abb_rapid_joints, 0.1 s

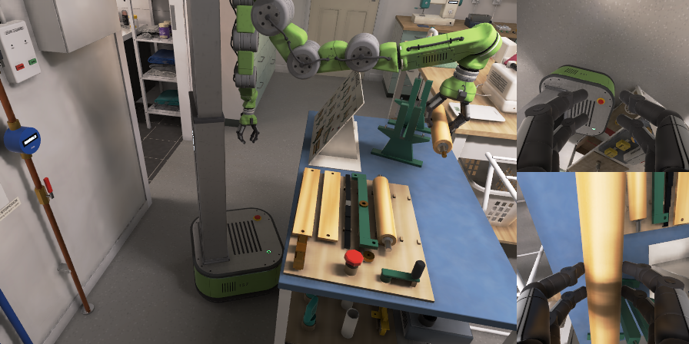R joints 29 42 50 17 117 151 -60, 567 -470 1094, -9 5 -99, -84 53 10, 42, tips 18 -28 146, 18 30 146, -18 30 146, -18 -28 146. L joints 74 -9 6 62 155 85 -88, 135 387 604, -6 -20 -98, 98 19 -10, 40, tips 18 28 147, 18 -27 147, -18 -27 147, -18 27 147. Torso joints 783. Base. Camera -221 -1307 1574, 20 80 -56, 97 -22 3
T_ROB_R: MoveAbsJ [29.3,41.8,49.9,16.6,117.2,151.4,-60.1], vmax, fine, tool0;
T_ROB_R: g_MoveTo 41.7;
T_ROB_R: Set_thumb [18.5,-27.6,145.6];
T_ROB_R: Set_index [18.4,30.1,145.8];
T_ROB_R: Set_middle [-18.4,30.1,146.0];
T_ROB_R: Set_ring [-18.4,-27.7,145.7];
T_ROB_L: MoveAbsJ [74.2,-8.5,6.0,62.5,155.2,85.4,-87.6], vmax, fine, tool0;
T_ROB_L: g_MoveTo 39.6;
T_ROB_L: Set_thumb [18.4,28.2,146.8];
T_ROB_L: Set_index [18.4,-27.4,146.8];
T_ROB_L: Set_middle [-18.4,-27.4,146.8];
T_ROB_L: Set_ring [-18.4,27.4,146.8];
Set_torso [783.4];
Set_base [0.0,0.0,0.0];

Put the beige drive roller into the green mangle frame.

T_ROB_R: MoveAbsJ [24.5,43.6,50.7,16.4,115.3,154.4,-56.1], vmax, fine, tool0;
T_ROB_R: g_MoveTo 26.8;
T_ROB_R: Set_thumb [18.4,12.7,124.4];
T_ROB_R: Set_index [18.4,-25.0,111.8];
T_ROB_R: Set_middle [-18.4,-25.4,111.4];
T_ROB_R: Set_ring [-18.4,25.8,111.2];
T_ROB_L: MoveAbsJ [74.4,-8.4,6.0,62.3,155.3,85.3,-87.7], vmax, fine, tool0;
T_ROB_L: g_MoveTo 40.0;
T_ROB_L: Set_thumb [18.4,28.6,146.9];
T_ROB_L: Set_index [18.4,-27.7,146.9];
T_ROB_L: Set_middle [-18.4,-27.7,146.9];
T_ROB_L: Set_ring [-18.4,27.7,146.9];
Set_base [-0.2,-0.1,0.0];
